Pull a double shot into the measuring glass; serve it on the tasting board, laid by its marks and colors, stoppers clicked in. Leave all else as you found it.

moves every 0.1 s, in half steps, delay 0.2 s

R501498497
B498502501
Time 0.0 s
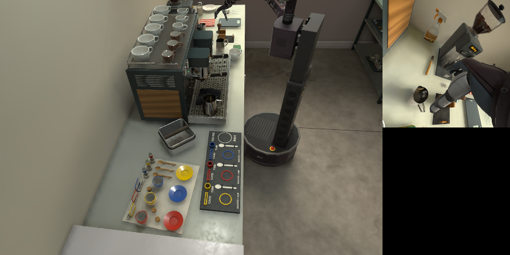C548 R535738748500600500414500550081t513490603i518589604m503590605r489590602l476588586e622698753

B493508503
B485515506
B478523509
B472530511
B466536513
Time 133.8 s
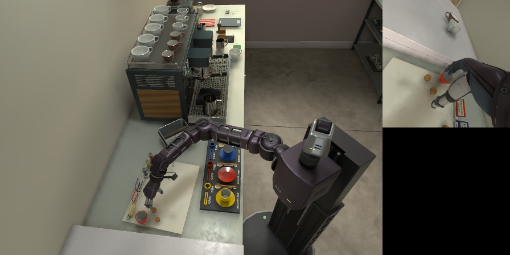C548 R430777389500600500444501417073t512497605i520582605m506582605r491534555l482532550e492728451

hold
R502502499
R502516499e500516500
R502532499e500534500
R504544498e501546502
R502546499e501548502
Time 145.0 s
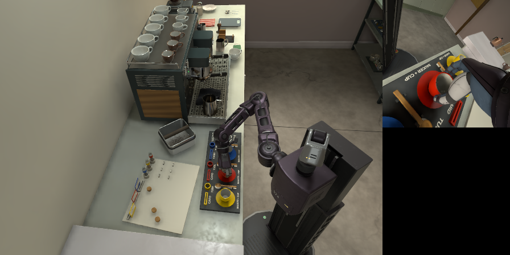C548 R518793434499600501512501401052t513506605i521570605m506570605r491536547l482535543e564729492

Rt500493500m500508500r500498505l500498504
Rr500499503l500499503
Rr500500502l500500502
Rt500501500r500501503l501500504
R498492496
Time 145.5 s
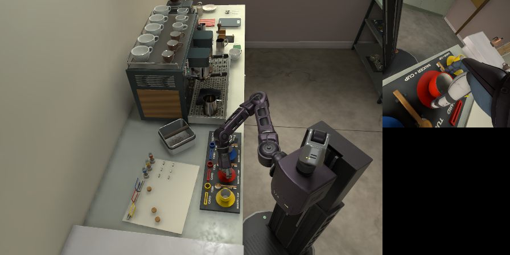C548 R518793434499600501512501401073t513496605i521582605m506582605r492534551l482533546e564729492

R498476496i499500500r500501503l501499502
R499466498r500500502l500500501
R501464497
R501474497
hold
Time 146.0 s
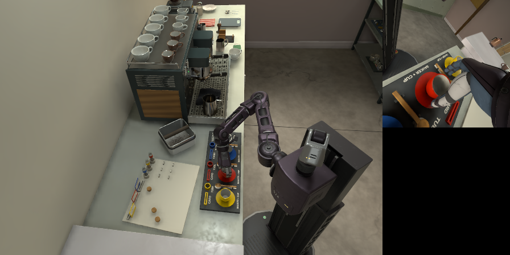C548 R518787434499600501512501401072t513497605i520582605m506582605r492534555l482533550e565728492

hold
hold
R477498494501508502500t499511500i500488500m499489500
R455498492501518502500
R442500492503524501500t500511500i500489500m500489500
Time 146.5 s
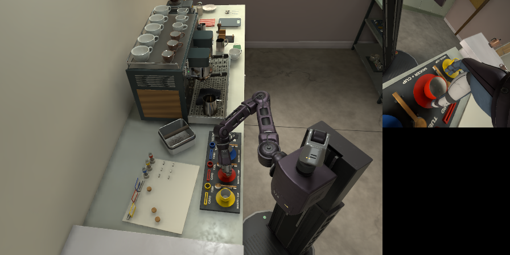C548 R517785434499600501512501401072t513497605i520581605m506582605r492534555l482533550e564728492

R434502492503528501500t500510500i500489500m500488500
R425500490502534504500t500510500i500493500m500489500e457508500
R417498489503538505500t500508500m500495500
R415498489503538505500t500503500i500497500m500497500
R413500490504538503500i500499500
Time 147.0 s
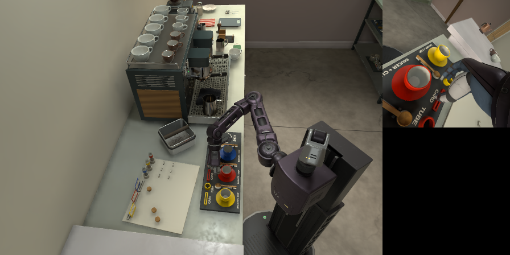C548 R500785432498600503486503401036t513515605i520564606m505562606r492534555l482533550e552729492

R413500490504538503500t500505499i500496499m500495499r500500499l500500499
R413500490503540505500t500501500i500499500m500499500r500499500l501500500
R412498488503540505500t500501500l501500500
R413498490505538504500r500500501l500500501
R411500491505538504500m500501500
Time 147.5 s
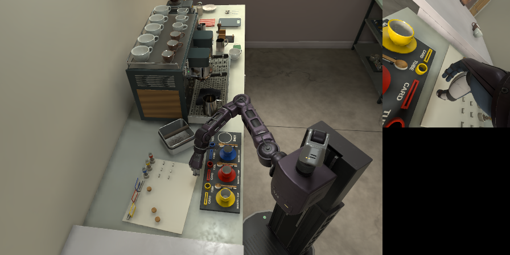C548 R477785430498600506452505412029t513519605i520561605m505559605r492534555l482533550e537730489

R413500490505540504500
R413500490503540505500
R413500490503540505500
R414498491505538504500
R414498491505538504500
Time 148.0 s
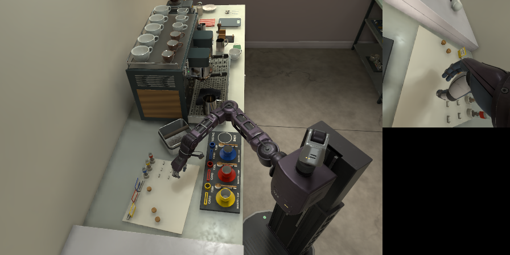C548 R453785428498599510425505435030t513518605i520561606m505561605r492534556l482533550e520735481

R411498491505540504500
R411498491505540504500
R414498491505538504500e440510442
R414500491505538504500
R412498492506540506500
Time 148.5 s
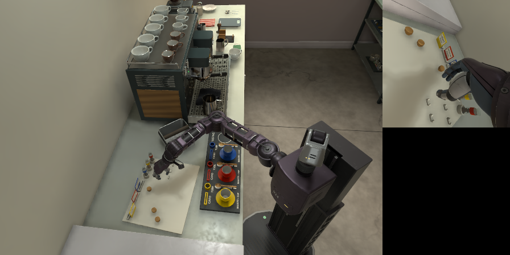C548 R430785426500599513406504465030t513518605i520561606m505561605r492534556l482533550e504740468

R414500491505540504500
R414500491505538504500
R417506492505538504500
R434514494505530504500
R454518495505522504500
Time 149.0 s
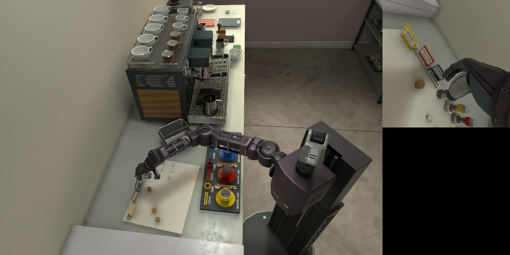C548 R407786423502599515400502500030t513518605i520561606m505561605r492534556l482533550e489742443

R477512499
hold
hold
hold
hold
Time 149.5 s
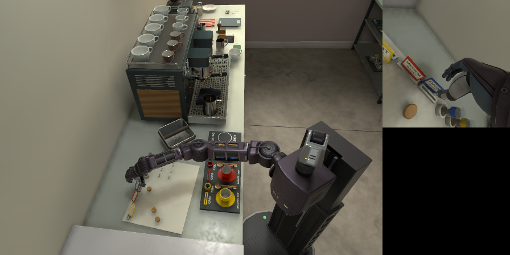C548 R398789423503599517401500513030t513518605i520561606m505561605r492534556l482533550e485743431

hold
hold
hold
R507496501
hold
R505496502
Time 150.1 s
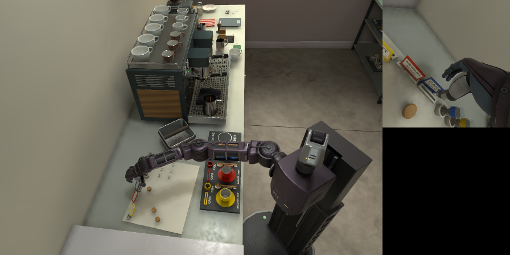C548 R398789423502598517401500513030t513518605i520561606m505561605r492534556l482533550e485743432

R504498500
hold
hold
R502498504500502500500
R501498511500504500500
R500498509
